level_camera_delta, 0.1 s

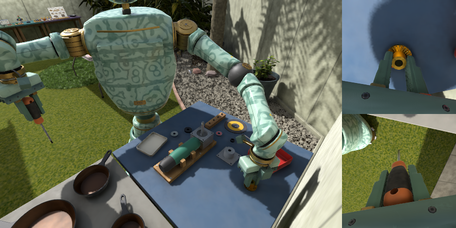R -462 315 470, -3 100 0, -39 -1 -92, 30. L 251 561 359, -1 100 0, 98 1 22, 21. Base. Camera 585, -3 58 81, 100 5 0

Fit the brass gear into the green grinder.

R500500500500500500470 L499484501500500500479 B500500500
